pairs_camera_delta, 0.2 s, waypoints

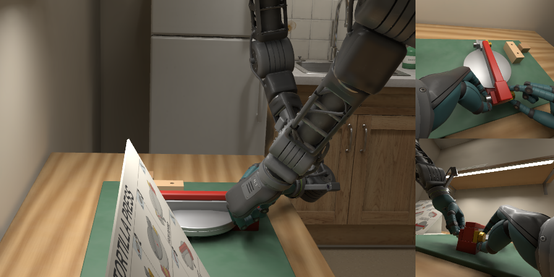R 85 129 1292, -56 58 -59, -57 -79 -24, 12, tips 14 27 125, 15 64 127, 6 43 74, -10 40 66. L 86 148 1216, 20 57 79, 95 -32 -1, 8, tips 15 -30 125, 15 -61 126, 6 -43 74, -10 -40 66. Base. Camera 496, 4 -97 -25

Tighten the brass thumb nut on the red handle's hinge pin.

R: position x=-1 y=+0 z=+0 rotation rx=+0.1 ry=+0.1 rz=-0.5 grip=-12 thumb thumb_x=+2 thumb_y=+13 thumb_z=-4 index index_x=+2 index_y=-13 index_z=-5 middle middle_x=+0 middle_y=+1 middle_z=-2 ring ring_x=+0 ring_y=+0 ring_z=-2 | L: position x=+1 y=+0 z=+0 rotation rx=+0.0 ry=-0.2 rz=+0.4 grip=-8 thumb thumb_x=+2 thumb_y=-19 thumb_z=-6 index index_x=+2 index_y=+15 index_z=-6 middle middle_x=+0 middle_y=+0 middle_z=-3 ring ring_x=+0 ring_y=+0 ring_z=-2 | base forward=+0 left=+0 turn_left=+0.0
